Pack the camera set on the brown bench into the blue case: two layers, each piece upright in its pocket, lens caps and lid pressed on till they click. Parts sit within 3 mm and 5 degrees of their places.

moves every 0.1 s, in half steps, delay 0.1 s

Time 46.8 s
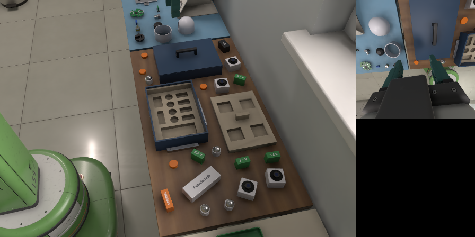C552 R490657497500600500529500404061e408583492

R515524393500492500500e519536490
R514524392499492501500e523540489
R514526392499492501500e529544489
R515526393500492500500e533546487
R515524393499492499500
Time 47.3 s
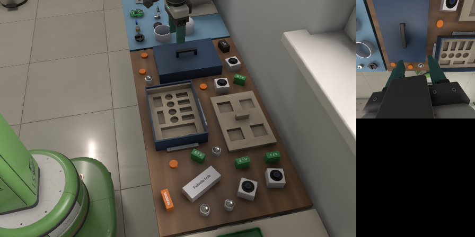C552 R494665466500600500537500407056e416595489

R514522392500492500500
R514524392500492500500
R515524393500492500500
R514524394500492500500
R514524394500492500500
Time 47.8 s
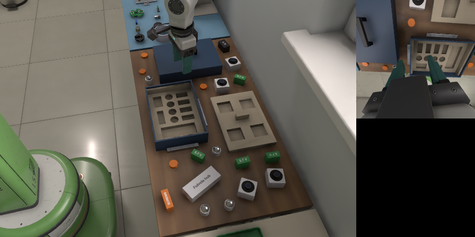C552 R498671440500600500543500410056e425607484

R514524392499492501500
R514524392500492500500
R515526393500492500500
R514524394499492499500
R513524393499492499500
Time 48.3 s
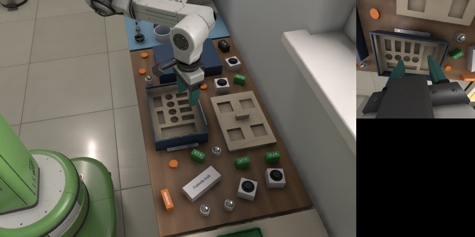C552 R502677411500600500550500413056e440622470

R514524392500492500500
R515524393500492500500
R515524393500492500500e525546404
R514524394500492500500e517542397
R514524392500492500500e513536393
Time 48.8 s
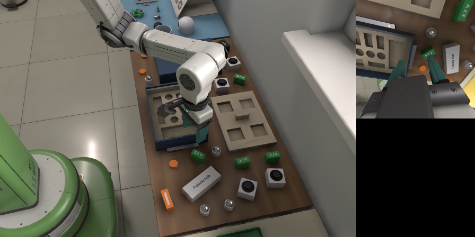C552 R505684383499600500556500417056e450635447

R514524394500492497500e505528392
R513522404500492497500
R511520419499494499500
R509522439500496500500
R506522457501496499500
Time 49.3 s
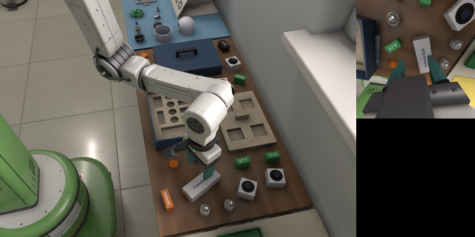C552 R509691357499600500562501421056e450643415

R504520474
R502514489499498499500
R501508496
hold
hold
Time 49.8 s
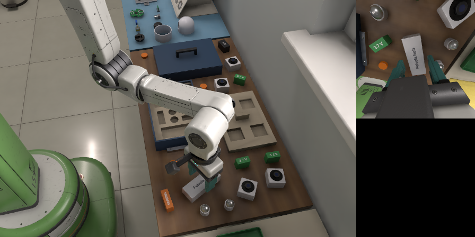C552 R509695353500600500563500422056e449643411

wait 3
R503508503
R504516504
R503522503
R499524501
R500518500
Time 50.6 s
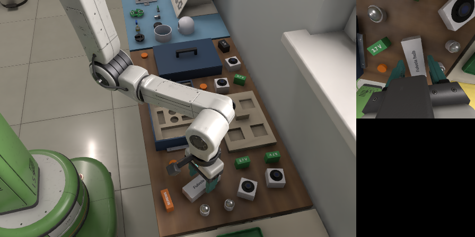C552 R510697353500600500563500422056e449643412

R500512500
hold
R500502500
R500500500
R500500500500500500460
R500500500500500500460
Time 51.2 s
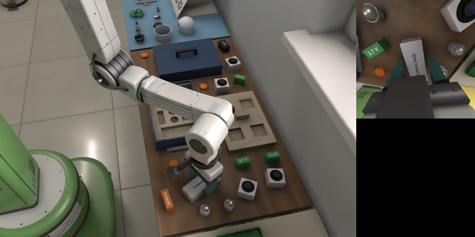C552 R510701354500600500563500422056e449643412

R500500500500500500460
hold
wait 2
R500498500500500500460
R500498500500500500460
R500498500500500500490
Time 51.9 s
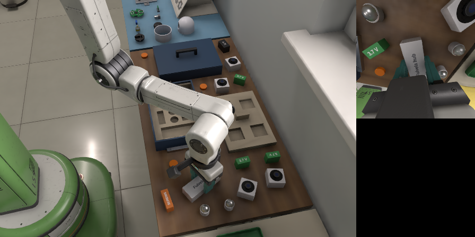C552 R510701354500600500563500422042e449643412

R500498500500500500490
R500498500500500500490
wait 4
R499488499
R499472501
R497448506500504500500
R495432514500510500500
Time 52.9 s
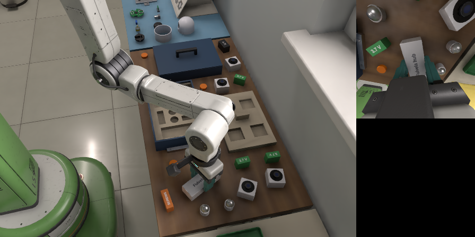C552 R510697354500600500563500422041e449643412

R488432537500516500500e507498544
R479442565500522500500e511492580
R472454585501526501500e514482610
R467466594501526501500e511472623
R466482601501526501500e500464626
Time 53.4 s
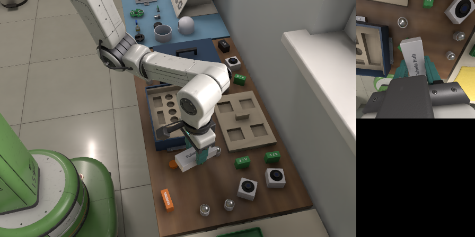C552 R505681368501600500548500412041e452641428

R465496605500526503500e487456625
R465506602500526503500
R467516597500524500500
R473528578500522500500
R482538553499518501500
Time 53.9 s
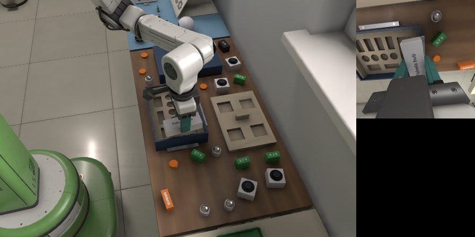C552 R496682395501600500526500403041e449629460

R490544526500512503500
R496542510
R500532503
R499518501
R500508500
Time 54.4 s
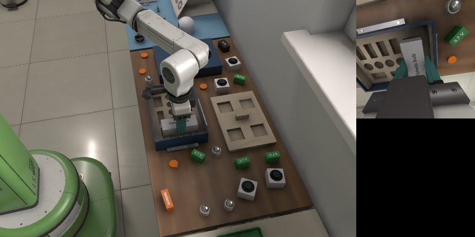C552 R494692400499600500519500402041e446624467

hold
hold
hold
R499504499
R497510500
R497512500
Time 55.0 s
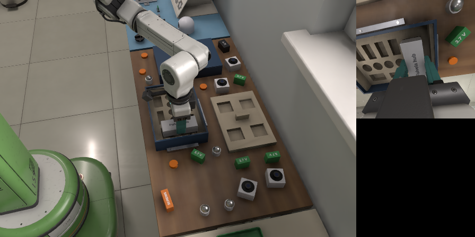C552 R494694400499600500519500402041e446624467

R500512500
R500514500
R500514500
R500512500
R500510500
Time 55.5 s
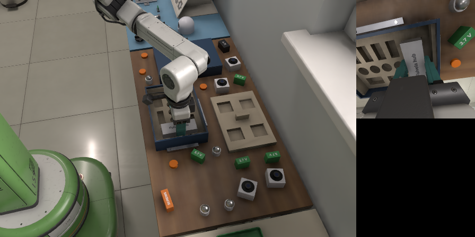C552 R494698400499600500519500402041e446625466

hold
hold
hold
R500500500500500500510
R500500500500500500505
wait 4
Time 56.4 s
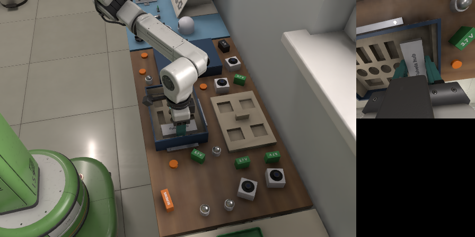C552 R494699400500600500519500402046e446625466

R500492500e494502497
R500480500
R503462497
R508444494
R524442482
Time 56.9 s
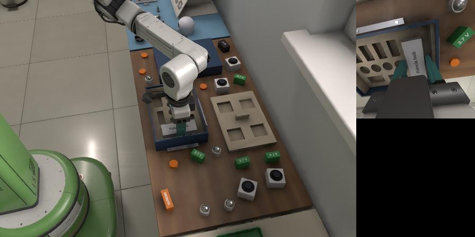C552 R494694400500600500519500402046e446625466

R551456468
R574476451501500499494
R587490441
R587504441
R579514448
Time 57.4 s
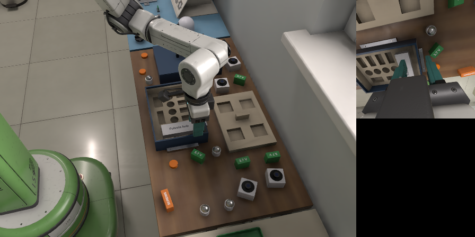C552 R509685390500600501519500402046e456631454

R559526461499500499500
R535536475
R518536489
R507526495
R503514500
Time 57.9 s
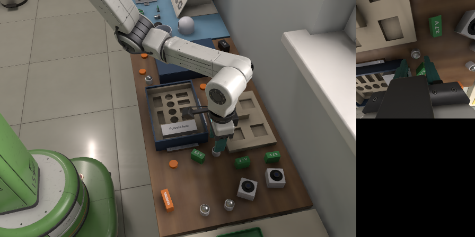C552 R522692381499600500519500402040e464635440

hold
R500502500
hold
hold
R500510500
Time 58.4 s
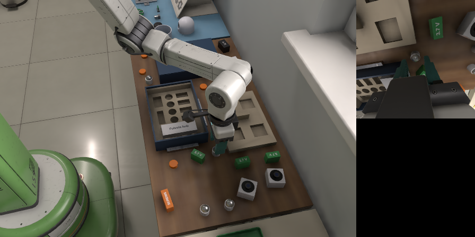C552 R522694381500600500519500402040e463635440

R501520501
R501528501
R500528500
R499522499
R499514499
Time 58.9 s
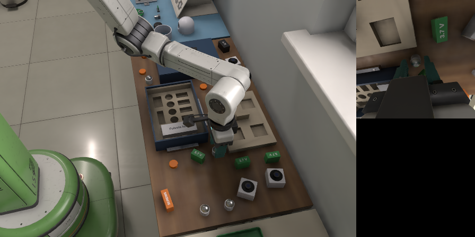C552 R523700381500600500519500402040e463636439

R500508500
R500502500
hold
R500498500500500500460
hold
hold
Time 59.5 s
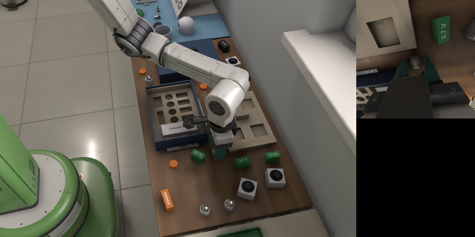C552 R523701381500600500519500402040e463636439

hold
hold
hold
hold
hold
R500488500
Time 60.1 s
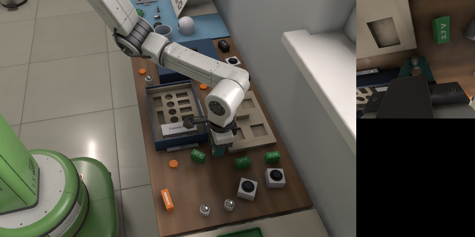C552 R523701381500600500519500402024e463636439

R499472501
R497448503
R493428507
R484424521
R475434537
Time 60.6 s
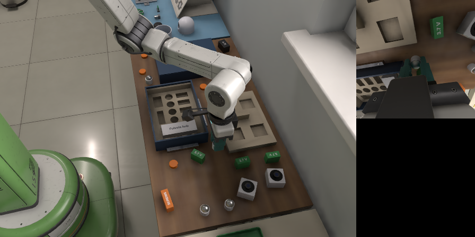C552 R522689382500600500519500402024e463635443

R464454559
R450472576
R442482585
R438488587
R438494587
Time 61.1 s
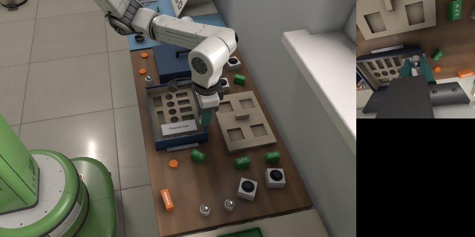C552 R511679398501600500519500402024e454629458

R438500590
R440506591
R440512588
R441516584e416446546
R446520581e421448534
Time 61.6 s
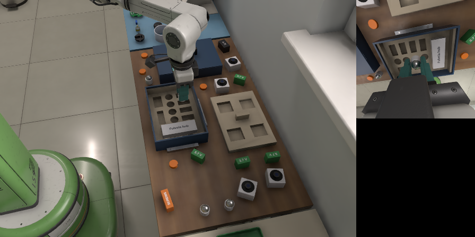C552 R495680421500600500519500402024e434615478

R458530562e440462522
R473540543e464480508
R486544522
R495540509
R499530501
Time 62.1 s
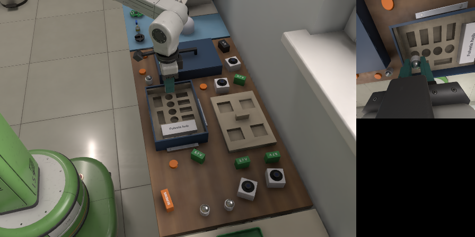C552 R486689436500600500519500402024e421607482

R500518500
R500508500
hold
hold
hold
R500504500
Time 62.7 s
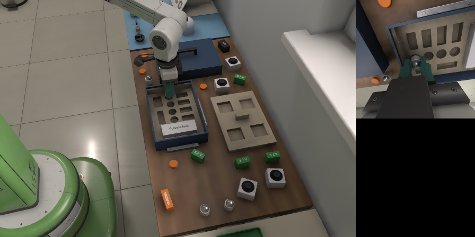C552 R486694436500600500519500402024e421608481

R499510499500502500500
R500512497
R501512499
R500514500
R500516500
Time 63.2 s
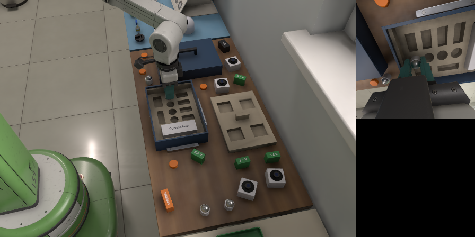C552 R486696436500600500518500402024e421609481

R500514500
R500510500
hold
hold
R499502499500500500510
R500502500500500500506
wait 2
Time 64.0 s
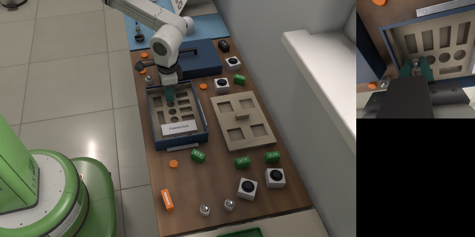C552 R485699436500600500518500402024e422610480

hold
hold
R500496500
R499486499
R500472497
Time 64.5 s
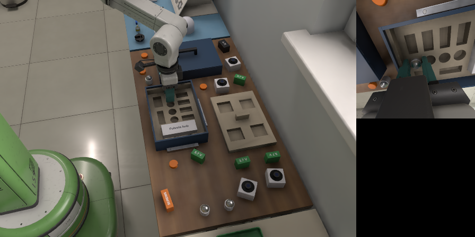C552 R486699436500600500518500402030e422610480

R501452496500498500500
R504440487500496500500
R508448464500492500500
R515466435500488500510
R522478412501486501500
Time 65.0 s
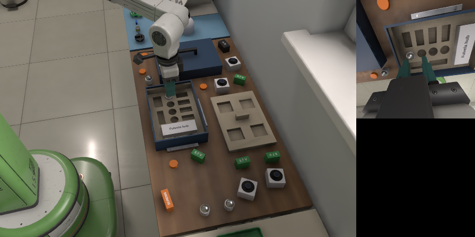C552 R487687430500600500523500403030e422609481

R526482399500486500500e549568442
R527486392500486500500e550570429
R527488392500486500500e551568422
R527492392500486500500e551564417
R525494394500484500500e558552420
